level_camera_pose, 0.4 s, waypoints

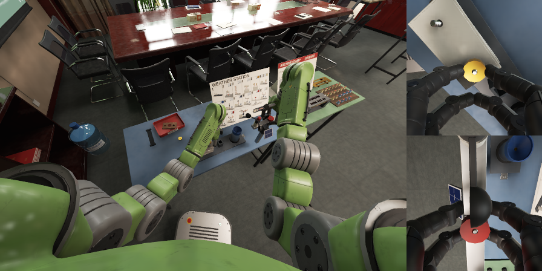R 341 534 457, 0 100 -1, -42 1 91, 16, tips 18 -15 145, 18 17 145, -18 17 145, -18 -16 145. L 54 692 423, 0 100 0, 25 0 97, 19, tips 19 18 147, 18 -18 147, -18 -6 142, -18 6 142. Base. Camera 807, 0 83 56, 100 0 0
R585633364500600499458501591016t500500500i500500500m500500500r500500500 L513673356500600500525500597019t500500500i500500500m500500500r500500500 B500500500

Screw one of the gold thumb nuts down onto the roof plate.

R585633364500600499458501591002t500538475i499447454m499448458r499551455 L510673352500600500594500533005t500483493i500524489m500510495r500490495
